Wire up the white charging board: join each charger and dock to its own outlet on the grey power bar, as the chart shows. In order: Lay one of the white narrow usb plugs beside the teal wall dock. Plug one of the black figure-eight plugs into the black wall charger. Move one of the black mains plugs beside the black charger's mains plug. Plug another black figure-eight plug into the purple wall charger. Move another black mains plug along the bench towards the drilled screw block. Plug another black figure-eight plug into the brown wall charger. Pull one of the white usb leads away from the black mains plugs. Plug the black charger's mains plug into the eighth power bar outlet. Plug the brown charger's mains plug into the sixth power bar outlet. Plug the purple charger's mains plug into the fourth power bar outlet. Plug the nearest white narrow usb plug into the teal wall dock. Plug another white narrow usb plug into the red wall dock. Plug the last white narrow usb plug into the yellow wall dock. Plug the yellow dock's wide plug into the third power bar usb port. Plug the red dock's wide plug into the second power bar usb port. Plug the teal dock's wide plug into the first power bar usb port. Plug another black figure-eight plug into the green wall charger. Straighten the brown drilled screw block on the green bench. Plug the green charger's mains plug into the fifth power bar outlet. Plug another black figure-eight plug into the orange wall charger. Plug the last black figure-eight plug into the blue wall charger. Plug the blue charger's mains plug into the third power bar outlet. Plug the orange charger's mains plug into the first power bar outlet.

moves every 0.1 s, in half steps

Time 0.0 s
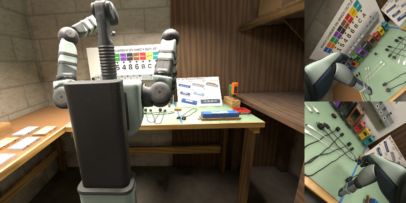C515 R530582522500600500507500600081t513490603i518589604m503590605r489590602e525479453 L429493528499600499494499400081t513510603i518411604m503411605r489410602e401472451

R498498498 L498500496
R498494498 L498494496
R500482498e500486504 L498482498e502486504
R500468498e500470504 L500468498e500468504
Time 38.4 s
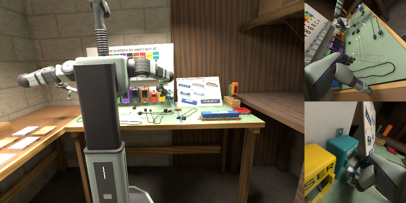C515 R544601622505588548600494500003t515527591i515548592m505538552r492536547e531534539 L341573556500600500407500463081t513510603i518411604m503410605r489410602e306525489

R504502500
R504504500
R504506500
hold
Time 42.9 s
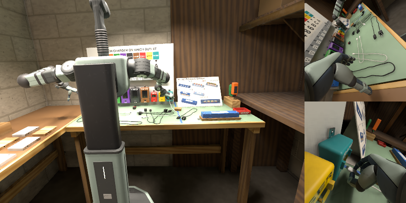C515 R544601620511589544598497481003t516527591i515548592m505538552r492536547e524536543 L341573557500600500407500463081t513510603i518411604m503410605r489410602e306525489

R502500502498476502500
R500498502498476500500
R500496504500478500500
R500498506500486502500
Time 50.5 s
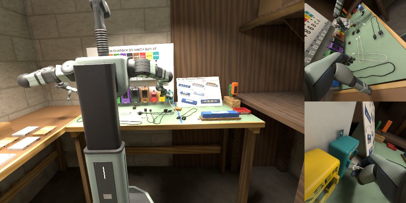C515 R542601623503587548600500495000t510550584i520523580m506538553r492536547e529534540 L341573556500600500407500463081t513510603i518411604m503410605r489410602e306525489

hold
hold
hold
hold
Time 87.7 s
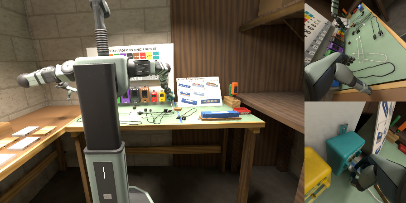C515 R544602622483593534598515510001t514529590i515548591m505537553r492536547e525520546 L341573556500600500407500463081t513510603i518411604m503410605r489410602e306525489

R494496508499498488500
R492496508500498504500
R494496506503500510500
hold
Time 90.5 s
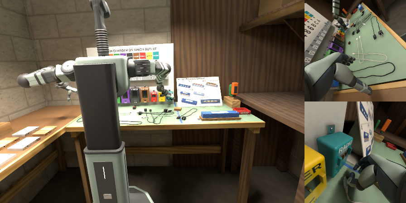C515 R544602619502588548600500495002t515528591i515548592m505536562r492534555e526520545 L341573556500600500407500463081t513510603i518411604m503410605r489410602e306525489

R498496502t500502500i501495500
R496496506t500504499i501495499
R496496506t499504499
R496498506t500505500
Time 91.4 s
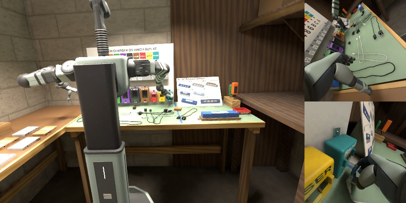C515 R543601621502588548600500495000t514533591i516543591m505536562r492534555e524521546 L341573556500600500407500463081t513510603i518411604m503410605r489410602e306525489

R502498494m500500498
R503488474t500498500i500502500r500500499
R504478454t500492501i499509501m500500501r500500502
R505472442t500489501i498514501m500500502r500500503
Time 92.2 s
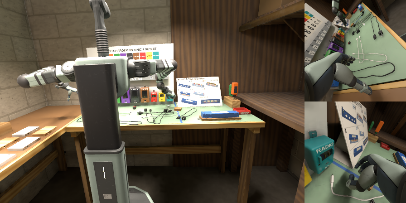C515 R544594606502587549600500495012t514522590i514557591m506536562r492534555e538513536 L341573556500600500407500463081t513510603i518411604m503410605r489410602e306526489

R505476444
R502484462
hold
hold
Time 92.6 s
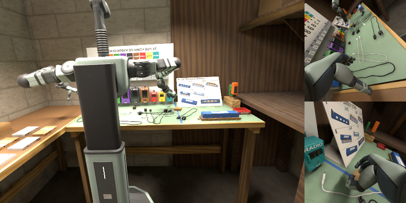C515 R545590597502587549600500495013t514522590i514558591m506536562r492534556e542511532 L341573556500600500407500463081t513510603i518411604m503410605r489410602e306526489

hold
hold
hold
Rt500497504i500503505m499500504
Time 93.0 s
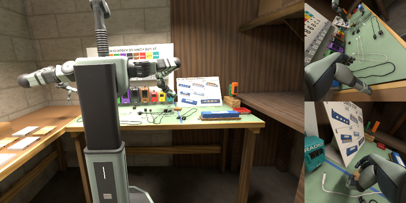C515 R545590597502588548600500495013t514522590i514558591m506536562r492534556e542511532 L341573556500600500407500463081t513510603i518411604m503410605r489410602e306526489

Rt500489511i500513512m499505519
Rt501477514i502524513m499525537
Rt500474509i505526507m500546537
Rt499479503i505515502m500544524
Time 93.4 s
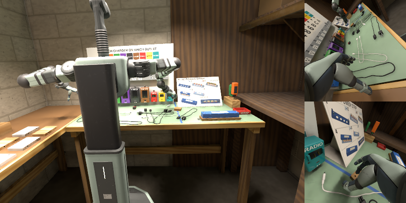C515 R545590597502588548600500495055t515501604i516581605m503556598r492534556e542511532 L341573556500600500407500463081t513510603i518411604m503410605r489410602e306526489

Rt498489499i504507499m502533507
Rt498495499i502503499
hold
hold
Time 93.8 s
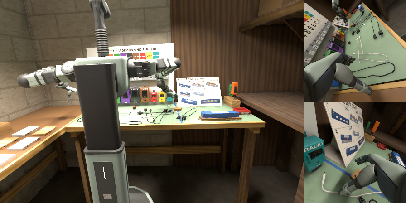C515 R545590597502588548600500495081t512490603i520589604m505589605r492534556e542511532 L341573556500600500407500463081t513510603i518411604m503410605r489410602e306526489

R496492468500502500500t500501500i500495501m500498500e504488498
R491488440496506500500t500504501i500491501m500494500e502474496
R479492441490516499500t500508501i500488501m500491500e471472529
R466500460486526497500t500510501i500489500m500490500e427462568
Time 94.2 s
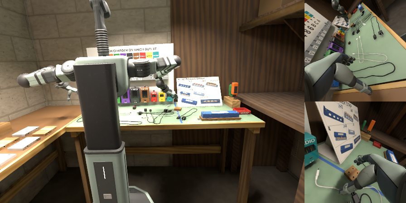C515 R543589588505589545599500490076t512494604i520580605m505583605r492534556e541507533 L341573556500600500407500463081t513510603i518411604m503410605r489410602e306525489

R453504474482532495500t500511500i500489500m500489500e396454583
R447502475482534495500t500511500i500489500m500489500e388460576
R440500463480534497500t500511500i500489500m500489500e393468560
R437496451480534499500t500511500i500495500m500489500e406472543
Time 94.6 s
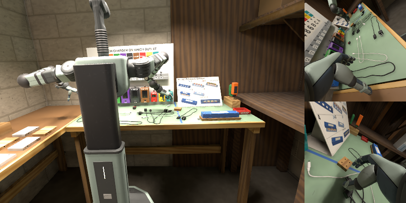C515 R534589583515593534595495470052t512505605i520569605m505572605r492534556e520499547 L341573557500600500407500463081t513510603i518411604m503410605r489410602e306525489

R435488443480534503500t500509500i500495500m500495500e413470530
R433482439480532505500t500503500m500495500e419466520
R433476439482532505500t500503500e424458510
R437474443484530507500t501507499i500496500m500495499r500500499e434460503
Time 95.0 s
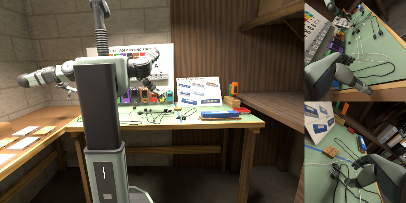C515 R518586570520597515585491448036t512514605i520562605m505563605r492534556e504491551 L341573556500600500407500463081t513510603i518411604m503410605r489410602e306525489

R460482462488520505500t500501500i501500500m500499500r500499500e460468498
Rt500503500i500499500m500498500
R500500496t500498500i500502500m500501500
Rt500499500i500501500m500501500
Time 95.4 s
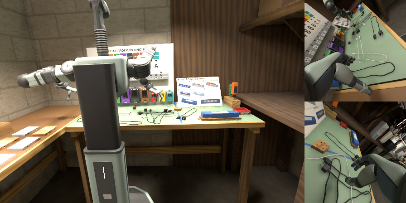C515 R513584565519598509580490441031t513518604i520561605m505561605r492533556e499487551 L341573556500600500407500463081t513510603i518411604m503410605r489410602e306525489

Rr500501500 B501501500
B504508500
B510521500
B516535500
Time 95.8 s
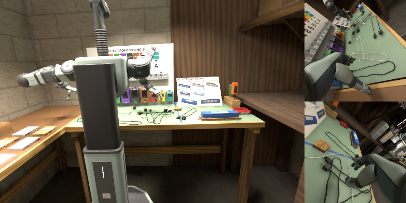C515 R511584567518598509580490441033t513517604i520562605m505562605r492534555e495488553 L339572558499600500407500463081t513510603i518411604m503410605r489410602e303525491

B520543500
B521545500
B519540500
B513528500
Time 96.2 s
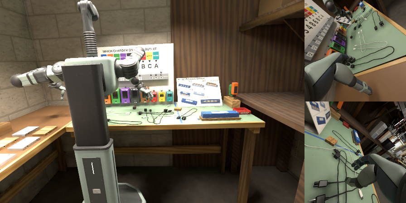C515 R491584577519598508580489441033t513517604i520562605m505562605r492534555e478488562 L319574568501600500407500463081t513510603i518411604m503410605r489410602e286525500

B506513500
hold
hold
hold
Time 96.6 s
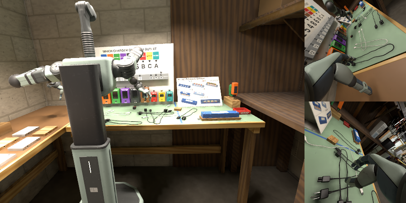C515 R490584578518598509580490441033t513517604i520562605m505562605r492534555e476487564 L318572569500600500407500463081t513510603i518411604m503410605r489410602e282526501

hold
hold
hold
hold
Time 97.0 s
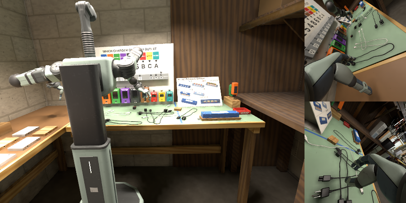C515 R489584578519598508580490441033t513517604i520562605m505562605r492534555e475488564 L317573569500600500407500463081t513510603i518411604m503410605r489410602e282525502

hold
hold
hold
R490516497494512504500e486512507
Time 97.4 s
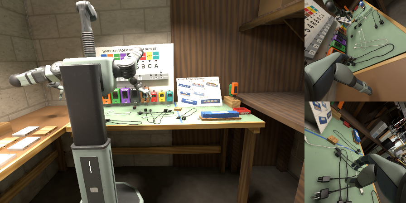C515 R489584578519598509580490441033t513517604i520562605m505562605r492534555e475487564 L317573569500600500407500463081t513510603i518411604m503410605r489410602e282525502

R482530493488526509500e477526513
R483536489487532511500e479528513
R487532485489532513500e490522509
R491526480489532515500e506522506
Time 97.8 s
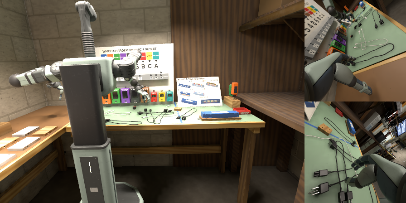C515 R485591576513599497567489427033t513517604i520562605m505562605r492534555e472492566 L317573569500600500407500463081t513510603i518411604m503410605r489410602e282525502

R495522478491534514500
R497518476491532514500
R499516474493532516500
R501512474495532518500
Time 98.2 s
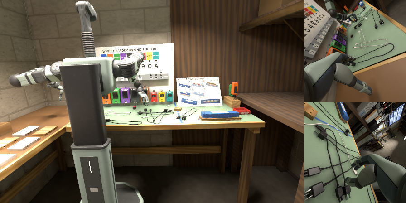C515 R484595571500599489550490414033t513517604i520562605m505562605r492534555e478496566 L317573569500600500407500463081t513510603i518411604m503410605r489410602e282525502

R503508476497532518500
R501506482499532516500
R497504488499532516500
R494498502501532518500
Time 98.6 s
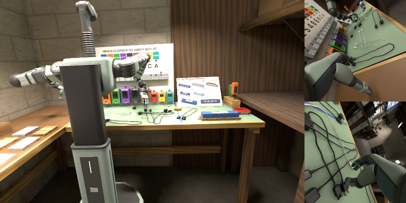C515 R483596568485598489529494405033t513517604i520562605m505562605r492534555e490498563 L317573569500600500407500463081t513510603i518411604m503410605r489410602e282525502

R491494516503532518500
R482494539505532518500
R475502553505530516500
R476524545505522512500
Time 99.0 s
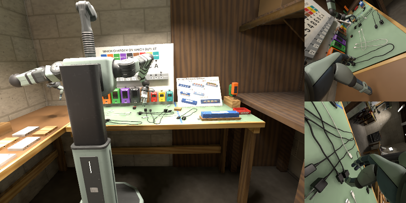C515 R479596576472596497507499400033t513517604i520562605m505562605r492534555e494501561 L317573569500600500407500463081t513510603i518411604m503410605r489410602e282525502

R483544523502512506500
R492536506
hold
hold
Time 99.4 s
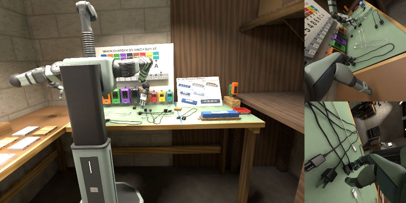C515 R476602579469595499502500400033t513517604i520562605m505562605r492534555e493507563 L317573569500600500407500463081t513510603i518411604m503410605r489410602e282525502

hold
R492520498500504504500
R484540499500508506500
R488540497
